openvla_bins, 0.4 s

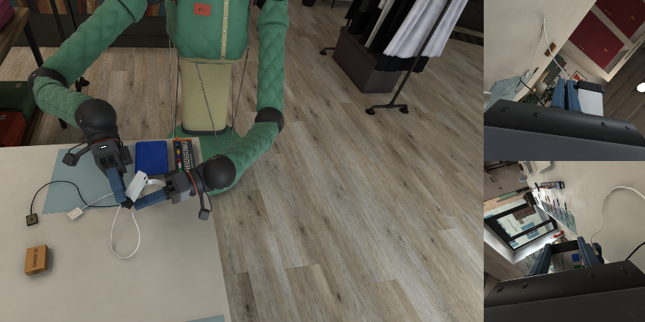R -261 84 671, 38 90 -22, -18 31 93, 50. L -243 102 724, -89 35 -30, 19 -31 -93, 4. Camera 726, 12 -69 -71

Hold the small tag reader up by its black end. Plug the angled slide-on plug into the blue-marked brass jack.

128 128 128 128 128 128 92 128 126 125 128 128 128 0
